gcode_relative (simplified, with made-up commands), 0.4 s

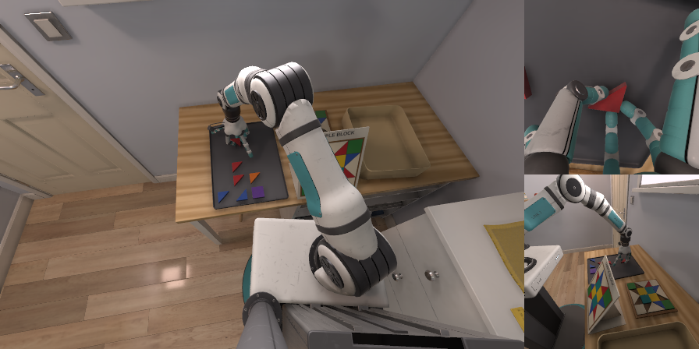R 594 331 20, 0 0 -100, 83 -55 0, 26, tips 0 -21 146, 112 -36 130, 12 17 147, -13 18 147, -112 -37 130. Base. Camera 6 191 818, 46 2 -89, 4 -100 0

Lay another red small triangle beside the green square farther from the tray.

G91 G1 X0.0 Y-0.2 Z9.4 A0.0 B0.0 C0.0 S22.3
M100 (index) -2.4 0.5 1.8
M100 (little) 1.1 0.0 1.1
